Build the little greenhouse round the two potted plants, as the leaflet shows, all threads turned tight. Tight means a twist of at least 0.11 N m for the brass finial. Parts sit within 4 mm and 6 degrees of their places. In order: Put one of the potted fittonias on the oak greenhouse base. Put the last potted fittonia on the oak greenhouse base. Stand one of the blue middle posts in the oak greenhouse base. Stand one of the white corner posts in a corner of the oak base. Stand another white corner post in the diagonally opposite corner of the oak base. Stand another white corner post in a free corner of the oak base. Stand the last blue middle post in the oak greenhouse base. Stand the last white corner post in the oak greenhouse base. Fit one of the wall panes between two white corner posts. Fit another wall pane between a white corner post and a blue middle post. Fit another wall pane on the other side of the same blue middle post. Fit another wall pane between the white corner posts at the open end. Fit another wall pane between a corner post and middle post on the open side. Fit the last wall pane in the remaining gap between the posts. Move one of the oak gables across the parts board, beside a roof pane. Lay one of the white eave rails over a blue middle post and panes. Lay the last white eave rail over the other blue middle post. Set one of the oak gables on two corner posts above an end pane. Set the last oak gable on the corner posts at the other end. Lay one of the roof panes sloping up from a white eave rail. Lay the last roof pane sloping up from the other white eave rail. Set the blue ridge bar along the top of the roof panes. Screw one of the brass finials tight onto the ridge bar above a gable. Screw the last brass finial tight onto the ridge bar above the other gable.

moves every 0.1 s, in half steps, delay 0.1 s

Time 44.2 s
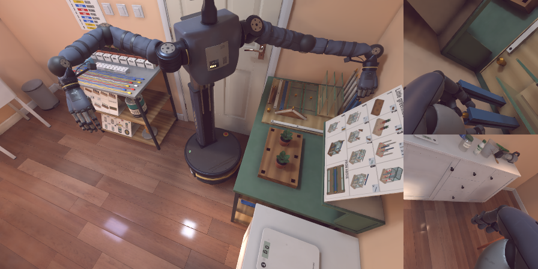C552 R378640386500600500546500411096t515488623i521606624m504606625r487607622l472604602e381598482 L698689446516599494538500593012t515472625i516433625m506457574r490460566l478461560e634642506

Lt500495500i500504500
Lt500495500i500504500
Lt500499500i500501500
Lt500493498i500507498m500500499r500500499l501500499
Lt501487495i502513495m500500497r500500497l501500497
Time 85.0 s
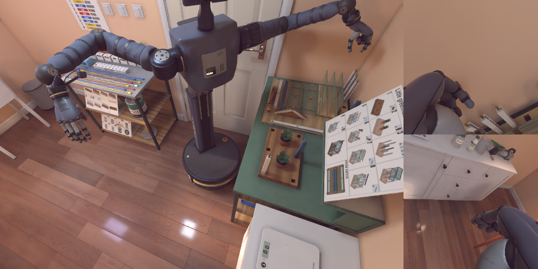C552 R372640374500600500544500410096t515488623i521606624m504606625r487607622l472604602e377598470 L688640482509599489407512535020t515477624i515429625m506456574r490460566l478461560e609632544

L509474511505502491500e499482506
L509478508505502493500e501488502
L508482506503502495500e503494497
L505488503e502496499
L501494502e498492504
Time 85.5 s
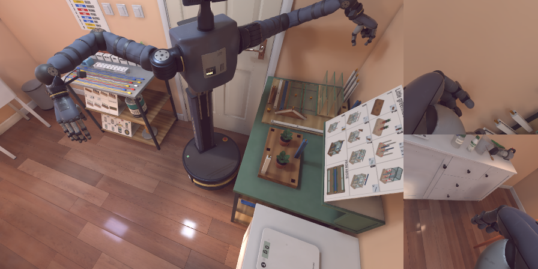C552 R372640374500600500544500410096t515488623i521606624m504606625r487607622l472604602e377598470 L691634484516599493409517537020t515477624i515429625m506456574r490460566l478461560e609629545

L500498500502500499500e498494504
hold
hold
L500500500
L500498500
L506484501e510504490
